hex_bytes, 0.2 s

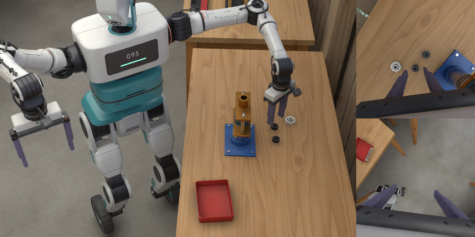R -404 1108 983, 0 100 0, -89 0 -45, 128. L 356 1420 1431, 0 100 0, -74 0 -67, 54. Camera 2301, -2 70 71, 100 2 0

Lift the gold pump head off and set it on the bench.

8008008008008008000007EA8405D48047FE74D862
